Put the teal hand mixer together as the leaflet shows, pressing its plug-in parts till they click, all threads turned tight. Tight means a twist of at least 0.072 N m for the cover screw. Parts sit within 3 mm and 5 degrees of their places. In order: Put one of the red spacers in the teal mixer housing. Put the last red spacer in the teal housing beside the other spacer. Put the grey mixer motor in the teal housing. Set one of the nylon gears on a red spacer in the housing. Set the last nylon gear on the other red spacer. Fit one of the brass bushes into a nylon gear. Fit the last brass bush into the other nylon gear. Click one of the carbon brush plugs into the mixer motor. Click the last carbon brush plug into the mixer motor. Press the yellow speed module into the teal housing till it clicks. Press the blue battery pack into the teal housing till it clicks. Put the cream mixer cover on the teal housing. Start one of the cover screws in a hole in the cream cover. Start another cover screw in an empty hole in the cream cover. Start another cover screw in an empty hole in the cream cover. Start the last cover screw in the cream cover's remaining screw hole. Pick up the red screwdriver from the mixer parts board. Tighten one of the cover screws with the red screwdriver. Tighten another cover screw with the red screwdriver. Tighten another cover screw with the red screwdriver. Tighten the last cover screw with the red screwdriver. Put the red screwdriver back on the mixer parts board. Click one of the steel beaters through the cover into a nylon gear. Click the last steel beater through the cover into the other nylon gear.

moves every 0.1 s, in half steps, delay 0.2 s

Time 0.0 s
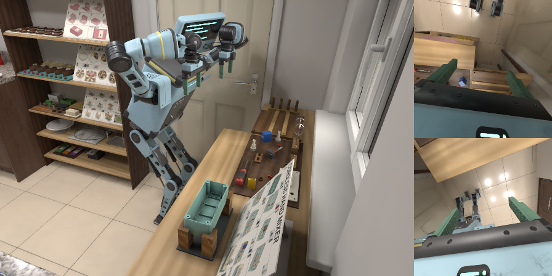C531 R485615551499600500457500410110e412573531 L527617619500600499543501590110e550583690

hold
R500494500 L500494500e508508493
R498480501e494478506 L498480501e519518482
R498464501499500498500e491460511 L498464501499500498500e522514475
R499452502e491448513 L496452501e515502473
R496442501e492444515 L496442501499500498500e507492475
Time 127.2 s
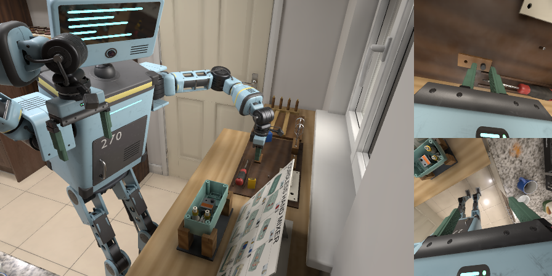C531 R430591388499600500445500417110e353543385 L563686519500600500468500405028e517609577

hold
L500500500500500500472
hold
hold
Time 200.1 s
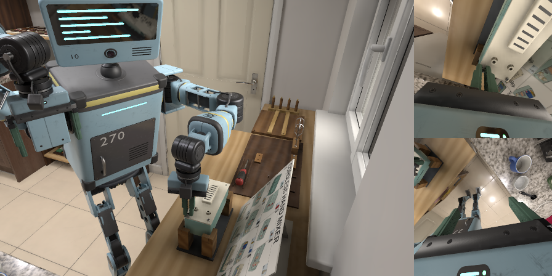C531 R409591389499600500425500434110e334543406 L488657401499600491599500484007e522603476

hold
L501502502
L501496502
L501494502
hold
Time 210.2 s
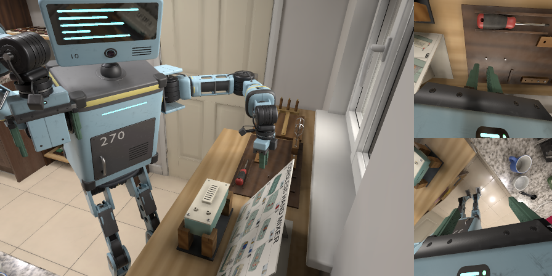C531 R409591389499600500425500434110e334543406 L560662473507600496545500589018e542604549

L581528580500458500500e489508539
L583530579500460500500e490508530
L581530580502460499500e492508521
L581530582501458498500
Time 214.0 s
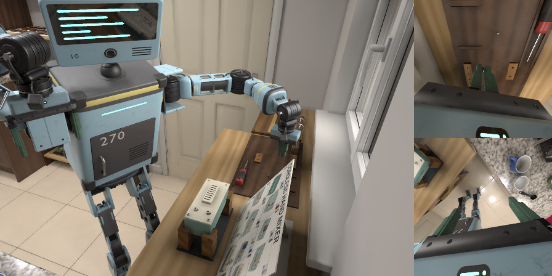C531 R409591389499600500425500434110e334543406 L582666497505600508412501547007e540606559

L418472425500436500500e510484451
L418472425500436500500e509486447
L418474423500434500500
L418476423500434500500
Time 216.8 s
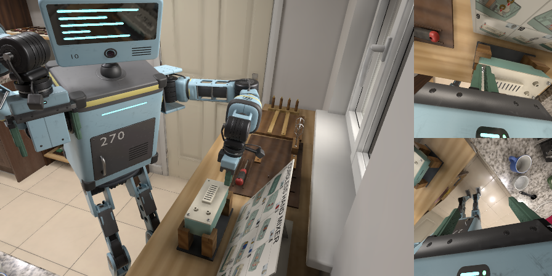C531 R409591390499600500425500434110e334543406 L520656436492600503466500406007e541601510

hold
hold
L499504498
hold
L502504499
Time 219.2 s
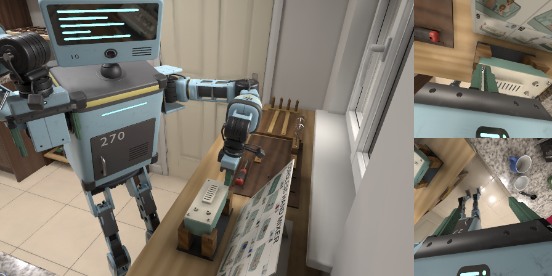C531 R409591389499600500425500434110e334543406 L520656436492600503466500406007e541601510

L502508499
hold
L500508500
hold
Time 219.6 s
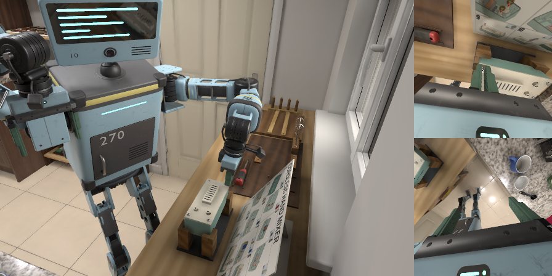C531 R409591390499600500425500434110e334542406 L521656436492600503466500406007e541600510

hold
L500502500
L500498500
L496498501
L495498504
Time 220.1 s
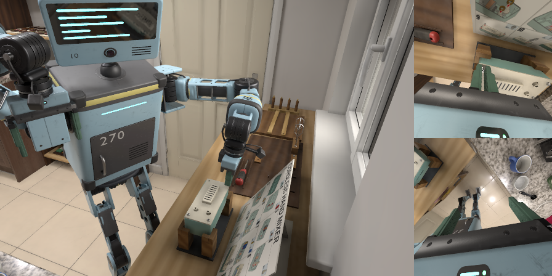C531 R409591389499600500425500434110e334542406 L521656436492600503466500406007e541600510

L497504503
L498508501
hold
L500508500
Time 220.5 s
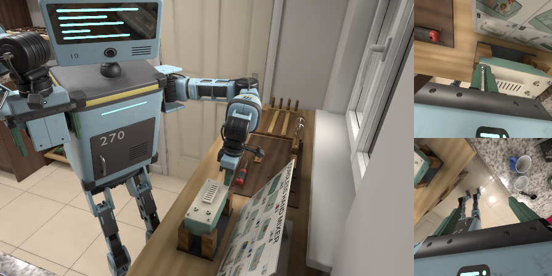C531 R409591390499600500425500434110e334542406 L520656437492600503466500406007e541600510

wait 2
L500502500
L500498500
hold
L502498501
L502504501
L500508500
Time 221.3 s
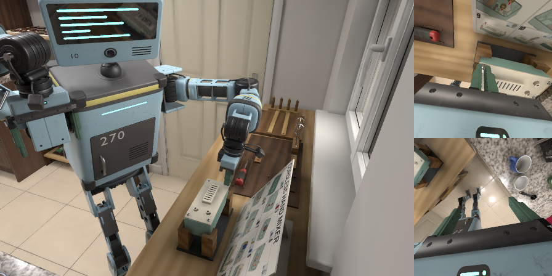C531 R409591389499600500425500434110e334542406 L520656437492600503466500406007e541600510

L500508500
hold
hold
L501502502
L500498500
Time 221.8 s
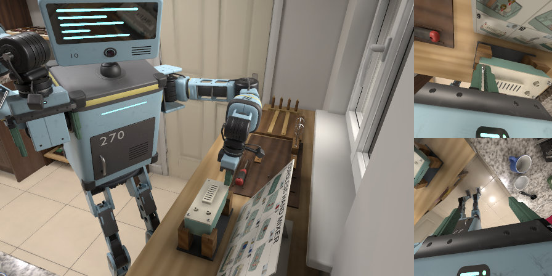C531 R409591390499600500425500434110e334542406 L520656437492600503466500406007e541600510

L501498498
L500498494
L499504496
L499510498
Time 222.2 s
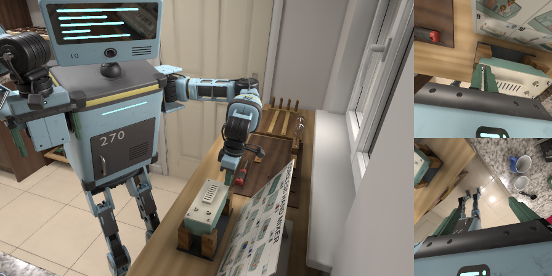C531 R409591389499600500425500434110e334542406 L520656436492600503466500406007e541600510

hold
hold
hold
L500502500
L500498500
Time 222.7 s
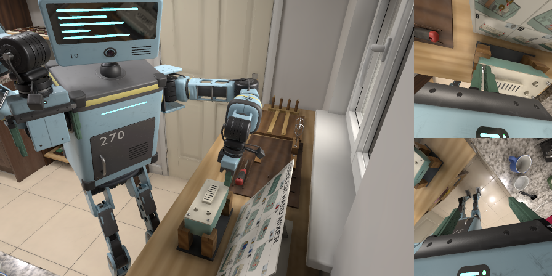C531 R409591390499600500425500434110e334542406 L520656436492600503466500406007e541600510

L497498503
L495498506
L497504505
L499508502
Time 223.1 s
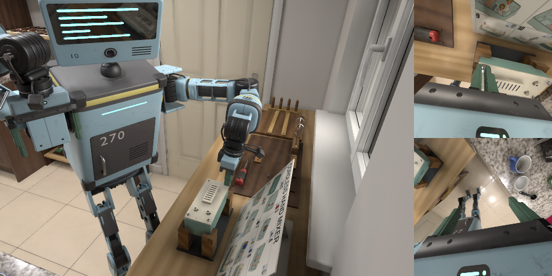C531 R409591389499600500425500434110e334542406 L520656436492600503466500406007e541600510

L500508500
hold
hold
hold
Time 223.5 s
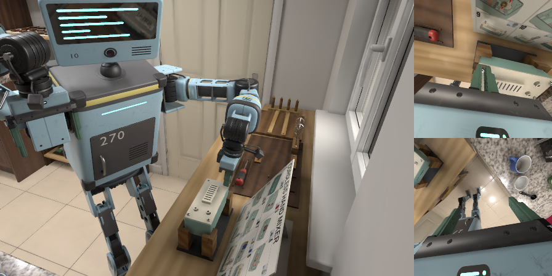C531 R409591389499600500425500434110e334542406 L519657437492600503466500406007e541601510

L501502502
L500504500500508500500
L500504500500548500500
L499504498500592500500
L498506499502612501500
L498508499502616501500e494498481
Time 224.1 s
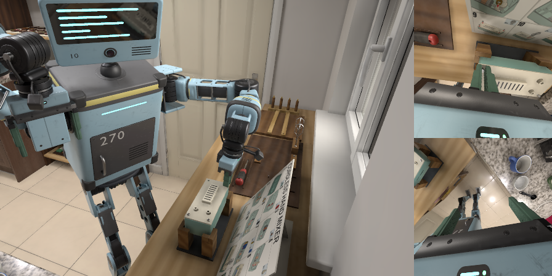C531 R409591389499600500425500434110e334542406 L519657436492600504452499412007e541601510

L496508499500616500500
L496508501500616500500
L496508501501618502500
L497508503501616502500
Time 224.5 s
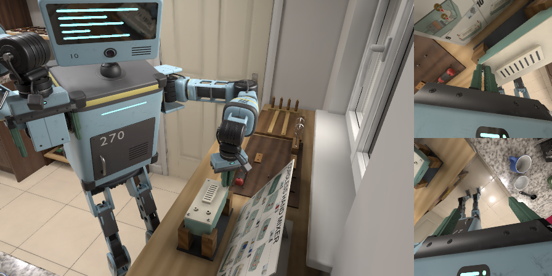C531 R409591389499600500425500434110e334543406 L519657436498600508402500478007e539601506

L497508503500616500500e501498504
L497508505501616502500
L497508505502616501500
L497508505502616501500
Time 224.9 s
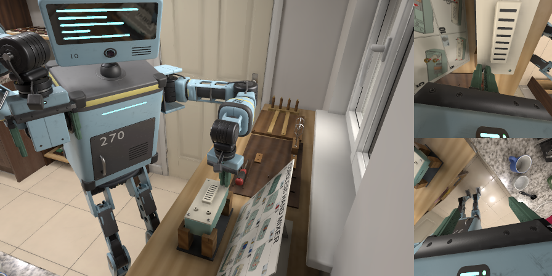C531 R409591389499600500425500434110e334543406 L518657436506600506421501561007e539601505

L500508506501616502500
L500508506501616502500e507502523
L502508506502614501500e506500521
L502508506502612501500e506504521
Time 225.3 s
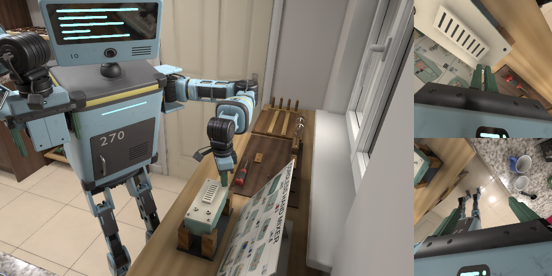C531 R409591390499600500425500434110e334543406 L517657437509600501485500599007e540602509

L504506505502612501500e506506521
L504506505502610501500
L503506503501608502500
L503506503500606500500
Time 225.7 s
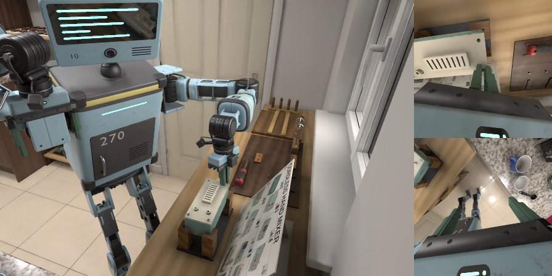C531 R409591389499600500425500434110e334543406 L518657438506600493572500569007e542602513

L503506503502578499500
L502506501502536499500
L501506502
hold
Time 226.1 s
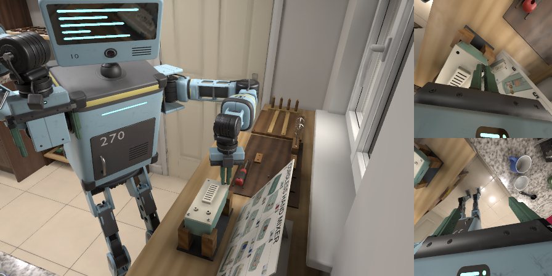C531 R409591389499600500425500434110e334543406 L518657438500600491600500504007e542603516

hold
L501504502
L501498502
L501496502
hold
L501496502500500500500
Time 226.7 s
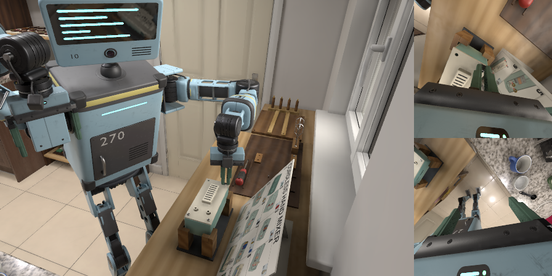C531 R409591389499600501425500434110e334543406 L518657438500600491600500500007e542603516

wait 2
L501498502
L501500502500500500510
L501500502500500500508
hold
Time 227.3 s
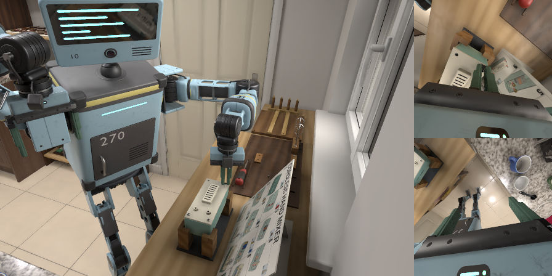C531 R409591389499600500425500434110e334543406 L518657438500600491600500500007e542603516

L501492502500498500500
L503478503500496500500e499482504
L519474515500486500500
L541482538500474500500
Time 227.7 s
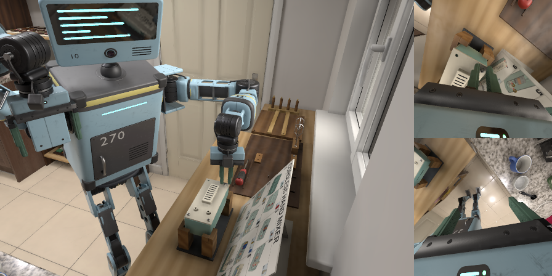C531 R409591389499600500425500434110e334543406 L518657438500600491600500500015e543603517

L562496560500462500500
L579504572500456500503
L584512577500452500500
L585518579500450500500
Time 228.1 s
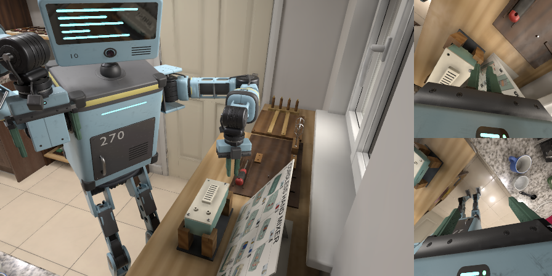C531 R409591389499600501425500434110e334542406 L524653444501600491599500514015e544601526

L583522579500450500500
L583524579502450499500e490504576
L585524579502450499500
L583524579500450500500
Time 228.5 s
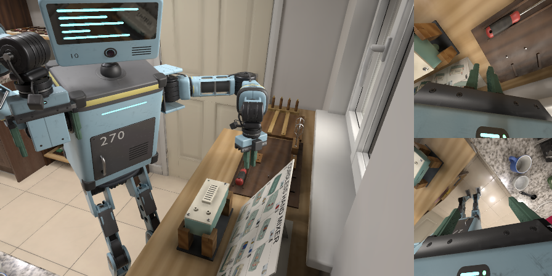C531 R409591389499600500425500434110e334542406 L545656463504600492585501553018e543604545

L583528579500450500500
L582528577502450499500
L582528577502450499500
L582530577499452498500
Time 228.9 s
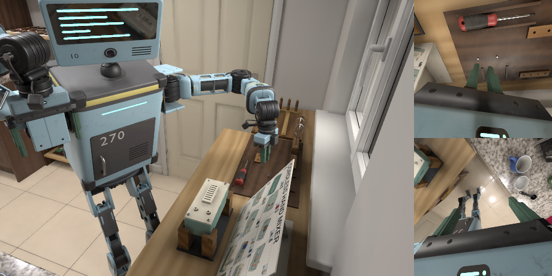C531 R409591389499600500425500434110e334543406 L561661479506600494562501578018e540606559

L583530579499452498500
L581530580502450499500
L580532578502450499500
L582534575499450498500e500502500
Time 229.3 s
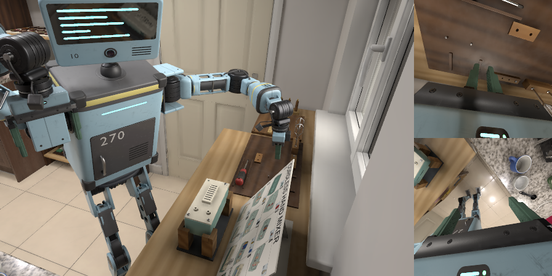C531 R409591389499600500425500434110e334543406 L581668498508600497525501597018e537608566

L579534574499452498500e505502490
L576532571501454498500
L562532560501460498500
L544526543499470498500
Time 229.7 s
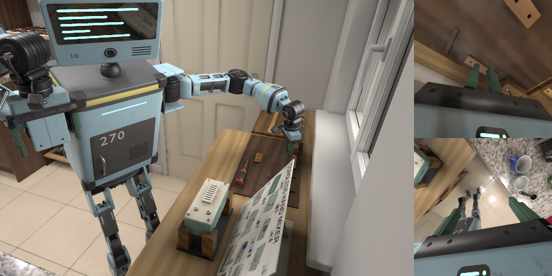C531 R409591389499600500425500434110e334542406 L599676516508600501487500599018e537609566

L526518523500484500500
L511506507500494500500
hold
L500500500
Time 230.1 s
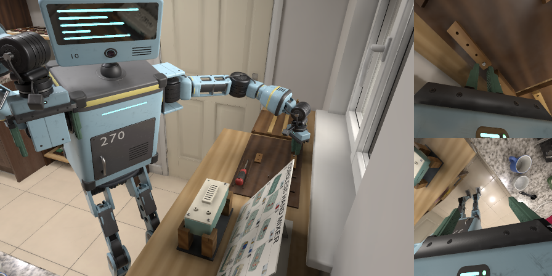C531 R409591390499600500425500434110e334543406 L609681526508600503464500593018e539611562

hold
L498506499502500499500
L493516498
L493522498
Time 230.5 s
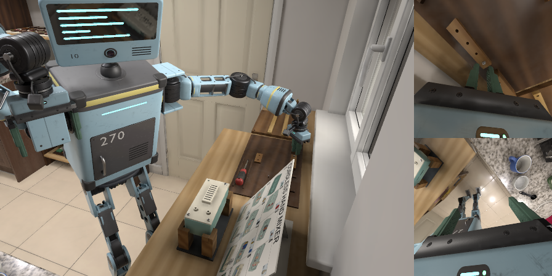C531 R409591389499600500425500434110e334543406 L609681526508600503464500593018e539611561

L496522499
L498518499
L500508500
hold
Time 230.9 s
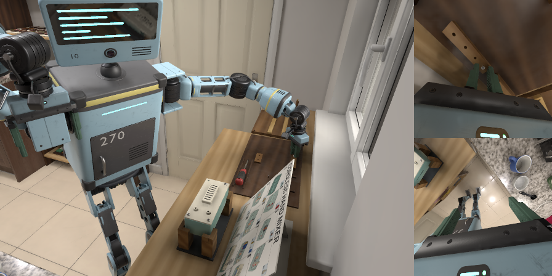C531 R409591389499600500425500434110e334543406 L608686526508600504464500593018e539612561

L500504500500502500481
hold
L501504502
hold
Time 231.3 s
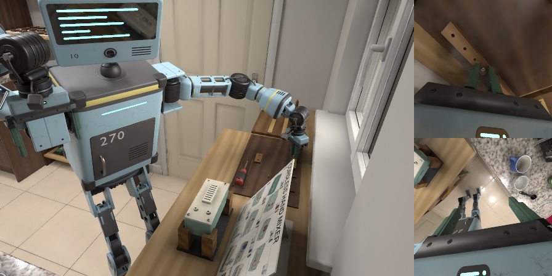C531 R409591389499600500425500434110e334543406 L608686526509600503464500593018e539612561

hold
hold
L501488502
L498472501502498499500
L483462486500488500500
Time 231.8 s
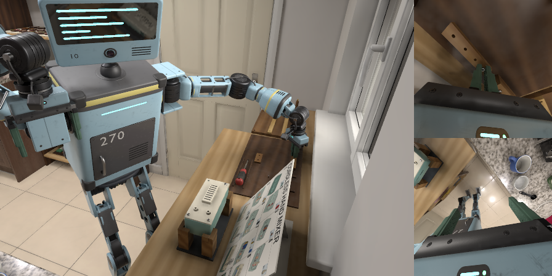C531 R409591389499600500425500434110e334543406 L608686526509600503465500593007e539612561

L465464473500474500500
L442464455500462500500
L425464439500452500500
L417462433500448500500
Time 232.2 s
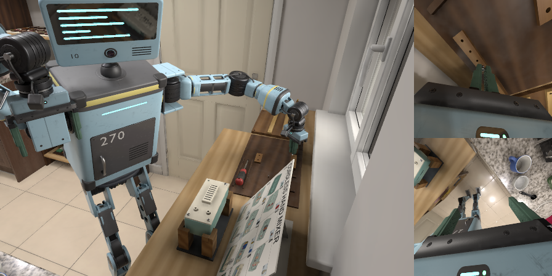C531 R409591390499600500425500434110e334543406 L603678522509600505452500588007e538610564

L412464433501446502500
L410464431501444502500e505486488
L412466431500444500500
L411466429498446501500
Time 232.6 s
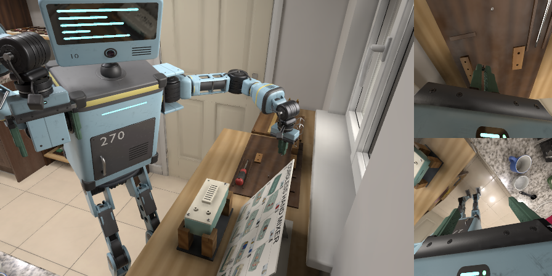C531 R409591389499600500425500434110e334543406 L585670507506600508422500563007e537608566

L409470429499446502500
L411468429501444502500
L412470431501444502500e515488454
L412470431500446500500e514484450
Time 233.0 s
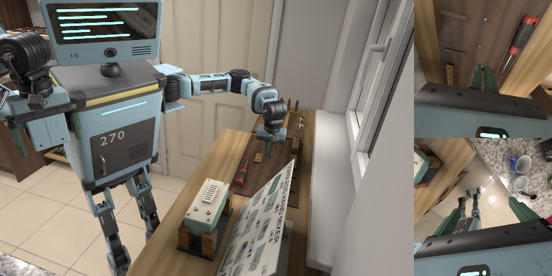C531 R409591389499600500425500434110e334542406 L565663492502600509403500526007e539606561

L409470429500446500500
L411470429500444500500
L411474429500444500500
L411474427500444500500
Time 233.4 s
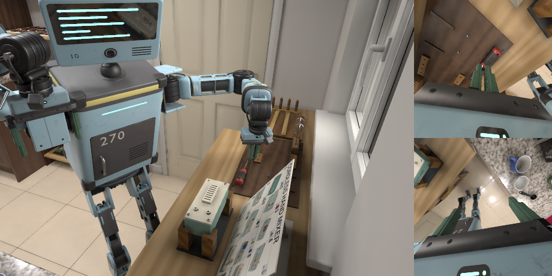C531 R409591390499600500425500434110e334543406 L546656476499600509401500485007e542603550

L409476429500446500500e502478426
L409476429500446500500
L411478429498444501500
L411484429498446501500
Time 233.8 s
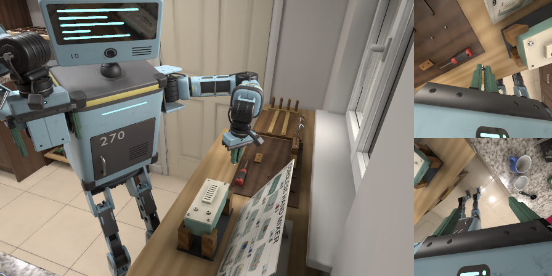C531 R409591389499600500425500434110e334542406 L526651460495600508415500447007e544600534

L419488433500450500500
L436500448500460500500
L458510467500472500500
L481508485498486501500
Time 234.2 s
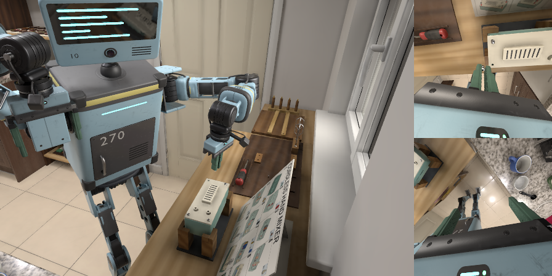C531 R409591389499600500425500434110e334542406 L508647445493600505442500419007e542597515

L494502495498494501500
hold
hold
L500516500
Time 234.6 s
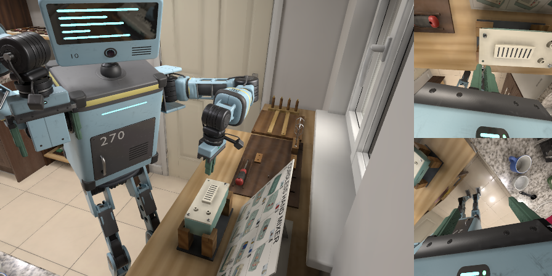C531 R409591390499600500425500434110e334542406 L504649442492600504450499413007e540598510

L501532502502502499500
L501530502e502506499
L500518500
L500514500
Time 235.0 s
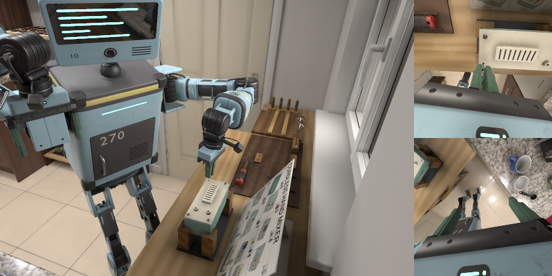C531 R409591389499600500425500434110e334542406 L504653443492600505449500414007e541599510

L500516500
hold
hold
L501504502
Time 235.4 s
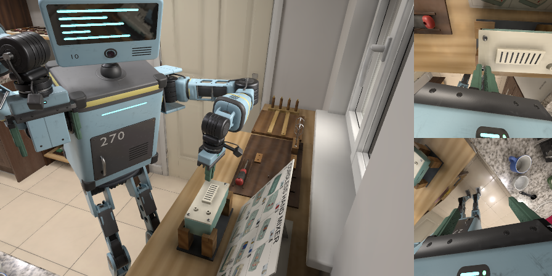C531 R409591389499600500425500434110e334543406 L504656442492600505449500414007e541600510

L499504502
L498502501
L498504501500500500500
L499504498
hold
L502504499
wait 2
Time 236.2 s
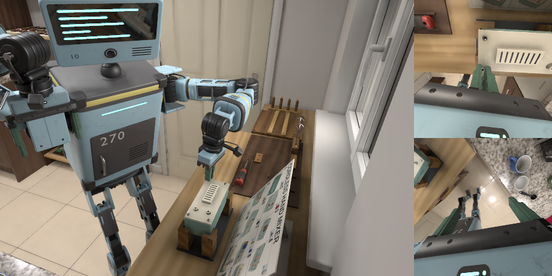C531 R409591390499600500425500434110e334543406 L504656442492600505449500414007e541600510

L502504501
hold
L503504503
L501504504
hold
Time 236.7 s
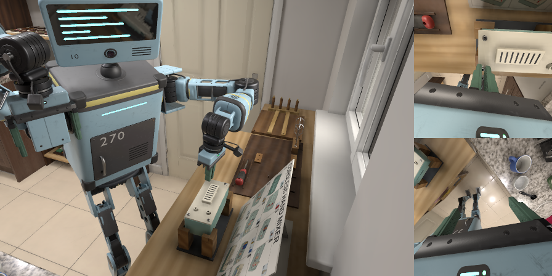C531 R409591389499600500425500434110e334543406 L504656442492600504449500414007e541600510

L499504502
L498504501
hold
L500506500
hold
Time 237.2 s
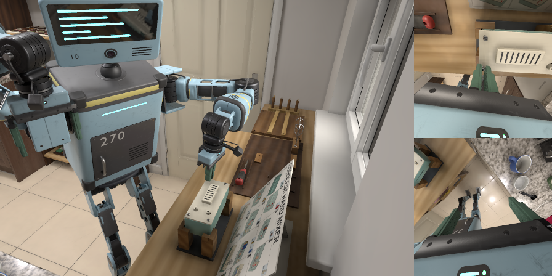C531 R409591389499600500425500434110e334543406 L504656443493600504450500414007e541600510

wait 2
L500502500
L500498500
L501496502
L499498502
L499504502
L501510502
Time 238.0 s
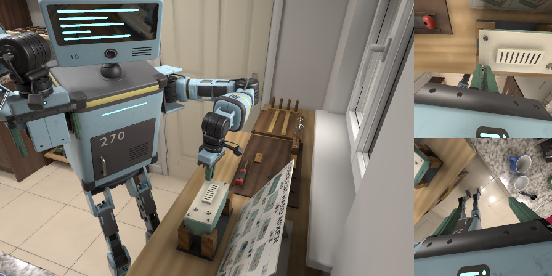C531 R409591389499600500425500434110e334543406 L504656443492600505449500414007e541600510

hold
hold
L500502500
L500498500
L501496498
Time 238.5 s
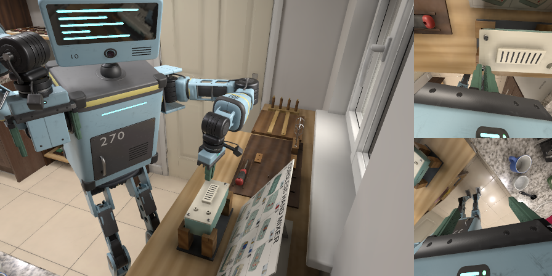C531 R409591389499600500425500434110e334543406 L504656443492600504449500414007e541600510

L501498496
L499504496
L499510498
hold
